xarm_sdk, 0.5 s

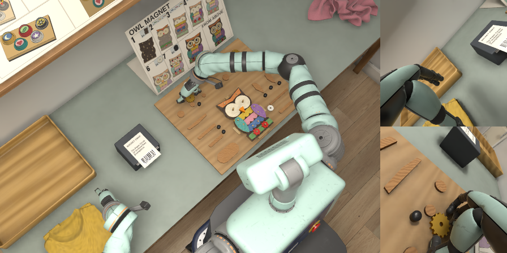R 573 -143 9, -2 -11 -99, 21 97 -11, 28, tips 13 11 91, 13 68 90, 6 36 62. L 400 335 190, -1 0 -100, -100 0 1, 81, tips 13 10 103, 18 -89 104, 3 -90 105. Base. Camera 76 344 1431, 27 -27 -93, -67 -74 2
right.set_servo_cartesian([573.4, -143.0, 8.9, -173.7, 0.0, 167.6])
right.set_gripper_position(299)
right.move_thumb(12.6, 11.1, 90.7)
right.move_index(13.1, 67.9, 90.3)
right.move_middle(5.7, 36.1, 62.4)
left.set_servo_cartesian([400.3, 334.9, 190.1, 179.6, -0.2, -89.9])
left.set_gripper_position(850)
left.move_thumb(12.7, 10.3, 103.3)
left.move_index(17.8, -89.0, 104.3)
left.move_middle(3.4, -89.5, 105.3)
base.move(0.0, 0.0, 0.0)

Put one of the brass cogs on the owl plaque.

right.set_servo_cartesian([573.4, -143.7, 6.4, -173.4, 0.0, 167.6])
right.set_gripper_position(209)
right.move_thumb(13.4, 16.4, 89.9)
right.move_index(13.2, 61.5, 91.6)
right.move_middle(5.7, 36.1, 62.6)
left.set_servo_cartesian([400.7, 334.7, 190.1, 179.6, -0.2, -89.9])
base.move(0.0, 0.1, 0.0)
